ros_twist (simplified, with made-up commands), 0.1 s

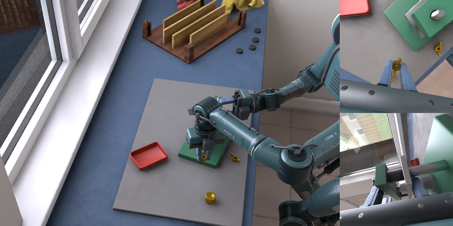R 504 67 124, 91 41 -1, -1 0 -100, 52. L 513 287 119, 0 -1 -100, -92 -40 1, 18. Base. Camera 428 1337 1305, 13 -71 -69, -98 -19 1

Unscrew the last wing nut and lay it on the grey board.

right_twist: {linear: {x: 0.000, y: 0.000, z: 0.019}, angular: {x: 0.03, y: -0.05, z: 0.00}}
right_gripper: {position: 0.012}
left_twist: {linear: {x: 0.007, y: 0.005, z: -0.197}, angular: {x: 0.00, y: 0.00, z: 0.00}}
left_gripper: {position: 0.000}
cmd_vel: {linear: {x: 0.000, y: 0.000}, angular: {z: 0.00}}
